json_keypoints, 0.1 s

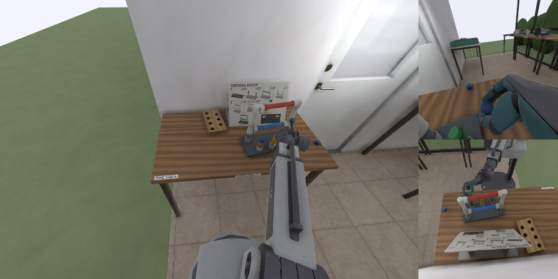R 679 -265 120, 65 -20 -73, -31 -95 -1, 23, tips 15 27 122, 24 63 123, 7 66 123, -8 28 65, -17 31 57. Base. Camera 32 180 776, 67 8 -74, 12 -99 0
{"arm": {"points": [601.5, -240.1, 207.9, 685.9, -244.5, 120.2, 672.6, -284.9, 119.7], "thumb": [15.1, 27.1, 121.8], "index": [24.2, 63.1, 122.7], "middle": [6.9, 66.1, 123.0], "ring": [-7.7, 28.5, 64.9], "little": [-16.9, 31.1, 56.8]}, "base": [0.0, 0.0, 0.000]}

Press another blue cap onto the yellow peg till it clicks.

{"arm": {"points": [605.0, -193.1, 237.4, 687.3, -204.2, 149.6, 678.7, -230.5, 149.3], "thumb": [16.2, 43.7, 116.9], "index": [22.9, 56.0, 120.9], "middle": [6.3, 57.1, 119.9], "ring": [-7.7, 28.2, 63.1], "little": [-16.3, 31.2, 57.2]}}
